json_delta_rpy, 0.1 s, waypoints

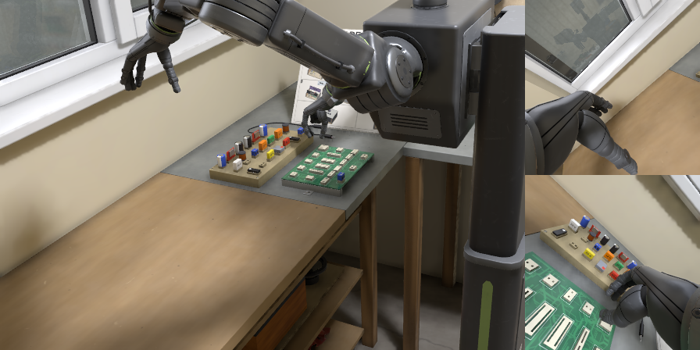R 460 -308 87, 0 1 -100, 100 -3 0, 22, tips 13 22 105, 19 57 106, 6 57 105, -8 34 55, -18 33 50. L 502 266 416, 0 0 -100, -100 0 0, 81, tips 13 10 103, 18 -89 104, 3 -90 105, -11 -90 102, -24 -88 86. Base. Camera -308 1170 796, 49 -75 -44, -86 -51 -9

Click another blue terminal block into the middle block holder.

{"right": {"position": {"x": 85.6, "y": -81.9, "z": -0.5}, "rotation": {"roll": 0.1, "pitch": -0.5, "yaw": -1.8}, "grip": 0.28, "thumb": {"thumb_x": -0.7, "thumb_y": -0.6, "thumb_z": -0.9}, "index": {"index_x": -0.1, "index_y": 0.2, "index_z": 0.0}, "middle": {"middle_x": 0.0, "middle_y": 0.1, "middle_z": 0.0}, "ring": {"ring_x": 0.0, "ring_y": 0.2, "ring_z": 0.0}, "little": {"little_x": 0.2, "little_y": 0.0, "little_z": 0.0}}, "left": {"position": {"x": 0.0, "y": 0.2, "z": -0.1}}, "base": {"forward": 0.1, "left": 0.4, "turn_left": 0.0}}
